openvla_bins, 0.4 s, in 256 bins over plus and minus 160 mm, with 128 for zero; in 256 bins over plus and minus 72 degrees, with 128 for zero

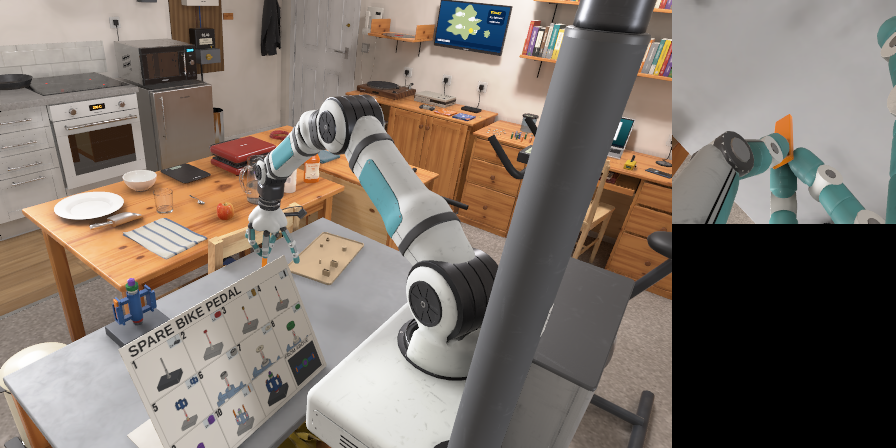R -202 78 1318, -14 85 50, -53 36 -77, 4, tips 0 -9 147, 89 -29 145, 7 8 147, -6 8 147, -91 -29 145. Base. Camera 1721, 7 -88 -47

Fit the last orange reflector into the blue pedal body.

68 129 85 129 131 133 0 128 128 128 128 128 128 128 129 128 129 128 128 127 128 128 128 128 128
